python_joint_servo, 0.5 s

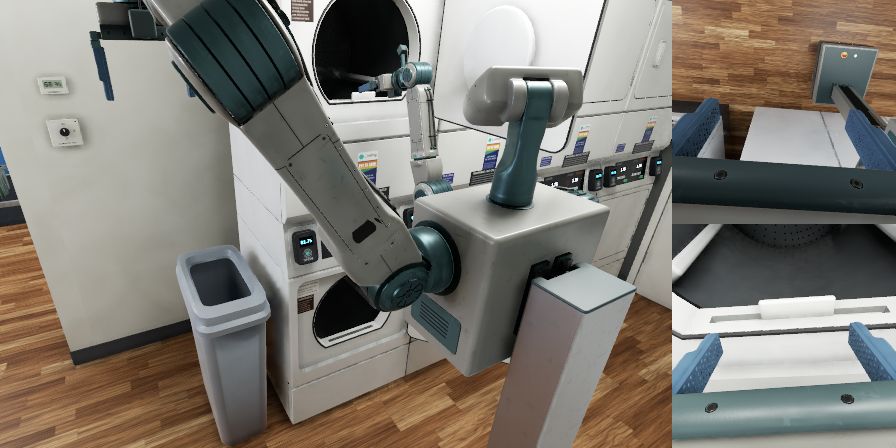R joints 75 -3 87 -2 -89 -1, 805 -207 1565, 96 3 -29, 3 -100 0, 110. L joints 12 144 79 142 -110 -7, 353 532 1638, 0 0 -100, 0 -100 0, 110. Torso joints 878. Camera -373 591 1726, 79 -44 -43, -48 -88 2
right.servo_j([1.311, -0.057, 1.515, -0.029, -1.549, -0.009])
right.gripper.move(0.110)
left.servo_j([0.211, 2.519, 1.387, 2.485, -1.926, -0.116])
left.gripper.move(0.110)
torso.move(0.878)

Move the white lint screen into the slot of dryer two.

right.servo_j([1.217, -0.045, 1.470, -0.042, -1.214, 0.002])
left.servo_j([0.210, 2.520, 1.387, 2.486, -1.926, -0.116])
